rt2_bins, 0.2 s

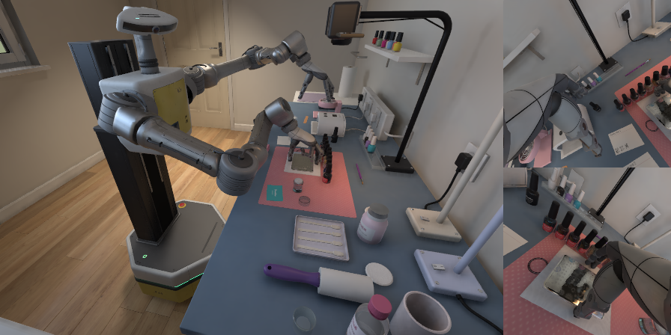R 637 58 19, 2 0 -100, 100 -1 2, 90, tips 10 -2 133, 26 103 136, 7 104 135, -11 43 71. L 654 261 219, 0 0 -100, -100 0 0, 104, tips 9 10 133, 25 -112 135, 7 -113 135, -11 -113 131. Camera 616 -774 486, -20 82 -53, 97 23 -1

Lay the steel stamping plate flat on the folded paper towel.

0 127 128 135 128 128 128 39 128 128 128 128 128 128 128 128 128 128 128 128 128 128 128 128 128 128 0 128 128 128 128 128 128 128 128 128 128 128 128
